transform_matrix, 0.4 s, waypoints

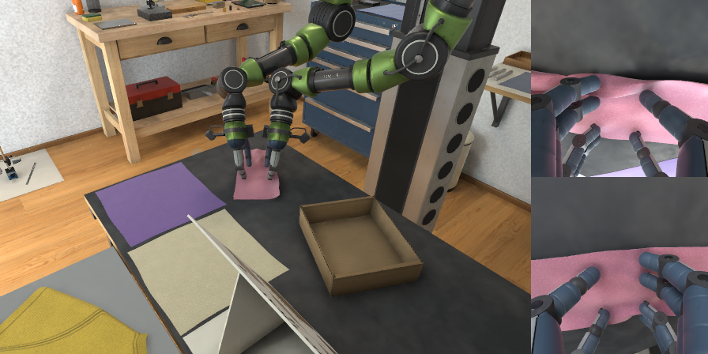R 415 -148 18, -14 6 -99, -54 -84 3, 39, tips 0 -29 146, 12 28 147, -12 28 147. L 350 -107 18, 12 -11 -99, 54 84 -3, 40, tips 0 29 145, 12 -28 147, -12 -27 147. Base. Camera 826 645 617, -43 -70 -58, -86 51 1
right matrix: 0.827 -0.543 -0.144 0.415 -0.541 -0.839 0.056 -0.148 -0.151 0.032 -0.988 0.018; gripper: 0.039; thumb: 0.000 -0.029 0.146; index: 0.012 0.028 0.147; middle: -0.012 0.028 0.147
left matrix: -0.832 0.543 0.115 0.350 0.532 0.839 -0.115 -0.107 -0.159 -0.034 -0.987 0.018; gripper: 0.040; thumb: 0.000 0.029 0.145; index: 0.012 -0.028 0.147; middle: -0.012 -0.027 0.147
base: 0.000 0.000 0.000

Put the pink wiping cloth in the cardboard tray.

right matrix: 0.819 -0.554 -0.147 0.414 -0.552 -0.832 0.060 -0.148 -0.155 0.032 -0.987 0.017; gripper: 0.033; thumb: 0.000 -0.023 0.145; index: 0.012 0.024 0.146; middle: -0.012 0.023 0.146
left matrix: -0.825 0.554 0.110 0.350 0.543 0.832 -0.115 -0.107 -0.156 -0.035 -0.987 0.016; gripper: 0.034; thumb: 0.000 0.024 0.144; index: 0.012 -0.023 0.146; middle: -0.012 -0.022 0.146
